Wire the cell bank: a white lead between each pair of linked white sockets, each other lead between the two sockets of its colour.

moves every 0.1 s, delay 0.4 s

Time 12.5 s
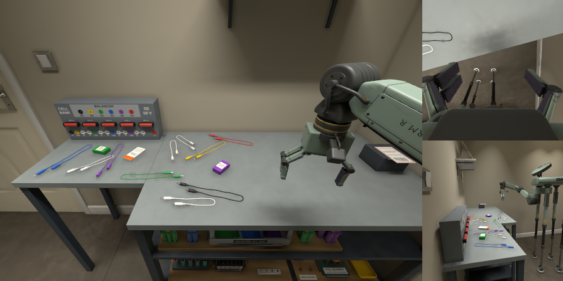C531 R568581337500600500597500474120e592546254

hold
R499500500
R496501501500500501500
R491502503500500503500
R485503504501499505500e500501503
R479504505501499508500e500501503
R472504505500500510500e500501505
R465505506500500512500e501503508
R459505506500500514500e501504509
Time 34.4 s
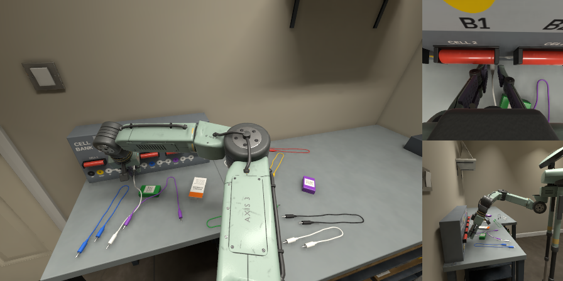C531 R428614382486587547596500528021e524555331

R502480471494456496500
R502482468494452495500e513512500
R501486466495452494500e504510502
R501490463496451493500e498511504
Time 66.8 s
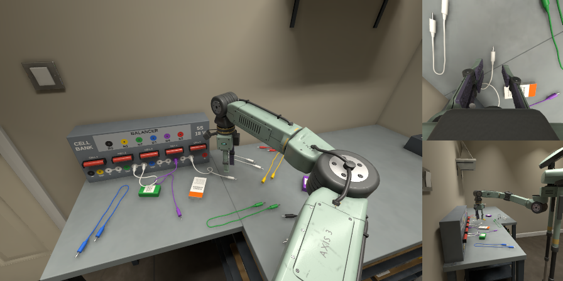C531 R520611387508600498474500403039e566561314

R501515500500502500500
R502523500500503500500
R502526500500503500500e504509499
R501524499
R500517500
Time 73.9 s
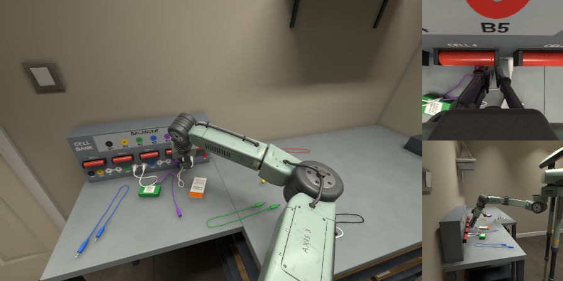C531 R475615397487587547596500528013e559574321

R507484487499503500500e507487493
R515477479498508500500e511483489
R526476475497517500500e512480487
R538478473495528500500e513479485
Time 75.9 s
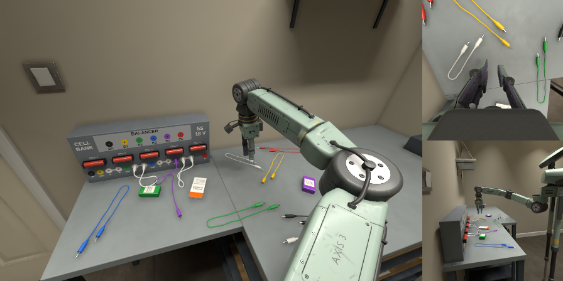C531 R543601393515599500503500400021e568557311

R501512503
R499506501
hold
hold
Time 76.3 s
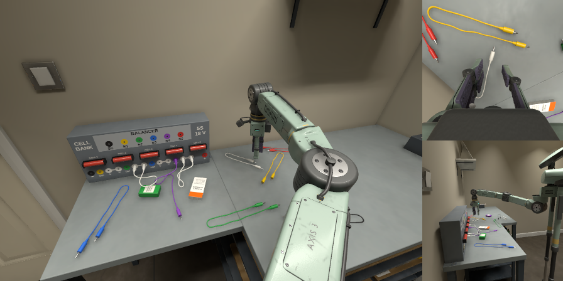C531 R552609405508600497466499406039e561564319

hold
R501503499500503501484
R502507498501507502500
R505513496501512503500e510505493
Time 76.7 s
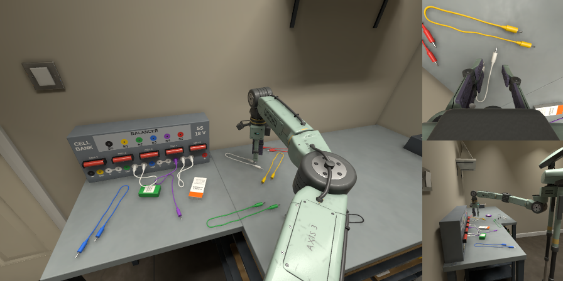C531 R552611405508600497467500406039e561565319

R506519495502516503500
R504521496501513502500
R503520498501508502500
R501517499
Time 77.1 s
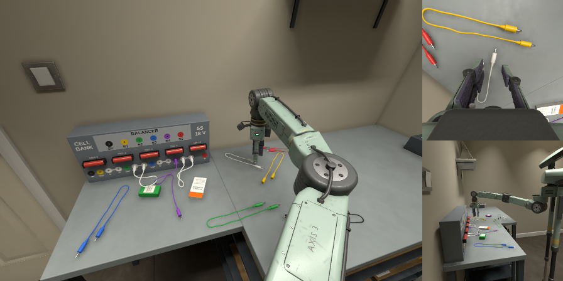C531 R553612405507600497462500407035e562566318

R500513500500501500500
R495507503
R491503506500500500478
R493501505
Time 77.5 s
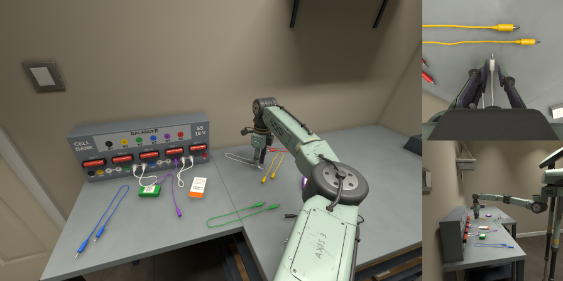C531 R555622403503600498446500416023e567571315

hold
hold
hold
hold
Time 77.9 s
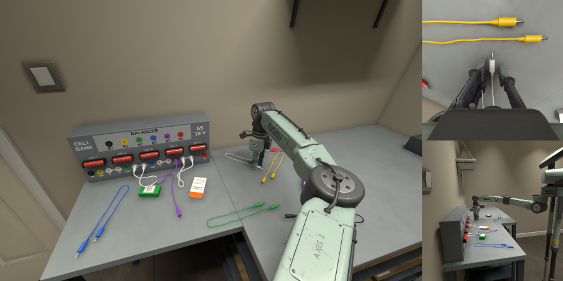C531 R552624405503600498445500416020e565572317

hold
hold
hold
hold
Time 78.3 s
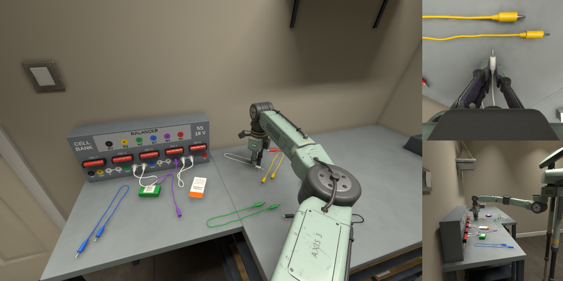C531 R552625405503600498445500416010e565572317

R500493500
R500484500
R498470500e494482502
R495459499e492476501
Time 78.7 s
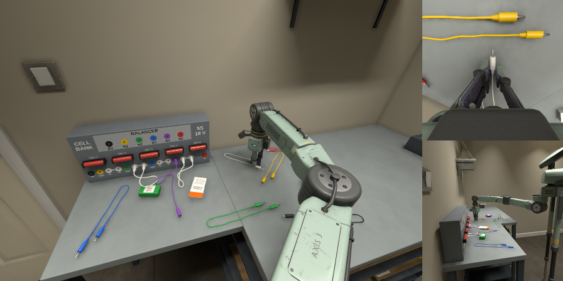C531 R552625405503600498445500416010e565572317

R490446498500499500500e488472502
R482443496500496500500e485472503
R467455492499487499500e486477503
R454471488499476498500e491484501
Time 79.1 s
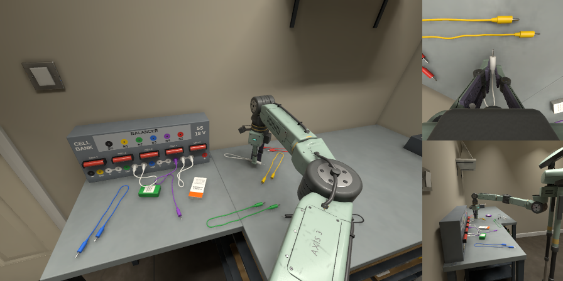C531 R552616405503600498445500416010e564569317

R445487485499469497500e495491500
R441495482499465497500e495496502
R440500481499463498500e493498504
R441501482499463498500e490499506
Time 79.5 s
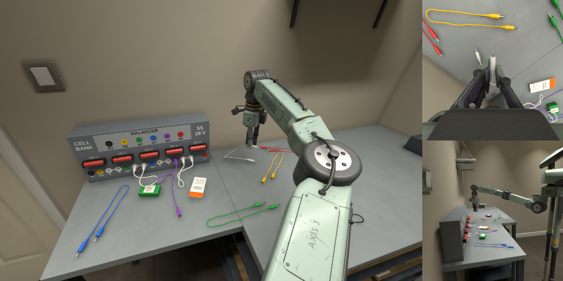C531 R538594401504600499462501407010e558556318

R440501483500463498500e487499508
R442502483500463498500e486500509
R444506483501460498500e487503509
R449511484501459498500e489506508
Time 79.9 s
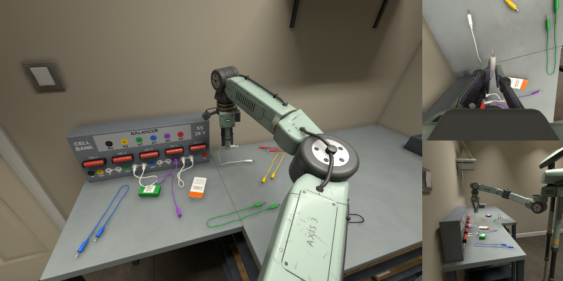C531 R513592393509600502515501401010e555554319

R456518485501457498500e493511507
R461523487502455499500e498515506
R464525488503455499500e501517505
R465526487503454499500e501519505
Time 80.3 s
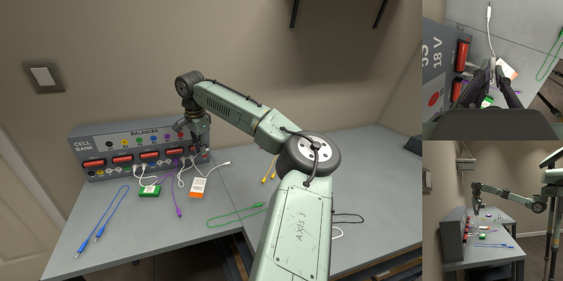C531 R490595386510599509567500425010e550555323

R467525487503456500500e500519505
R471523490502461501500e500517504
R478518499502473501500e496514505
R484515507501484500500
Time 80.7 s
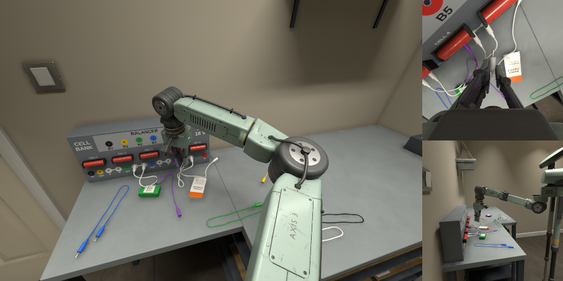C531 R474605380504598518598500483010e549562325

R491511512501493500500
R496508512
R498504507
R500501503500500500500
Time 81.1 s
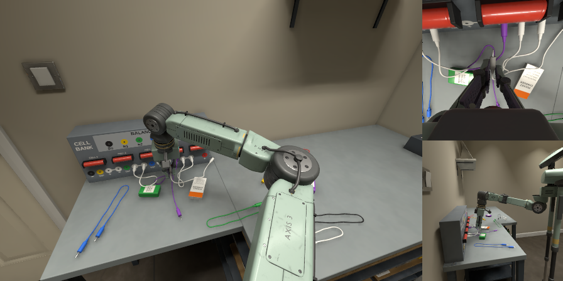C531 R464613379495598520597500523010e548567327

hold
hold
R498500509500499500500
R496500518500498500500
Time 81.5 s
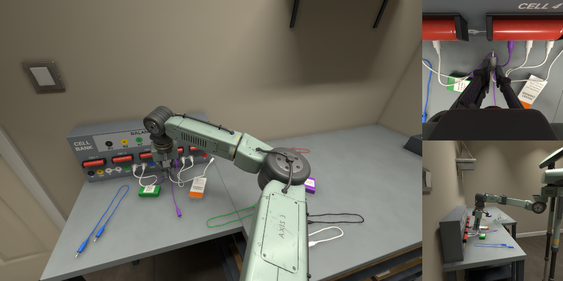C531 R462616382494598520596500527010e545570329

R495501520
R496500516
R497498509504500501500
R499496504508500502500
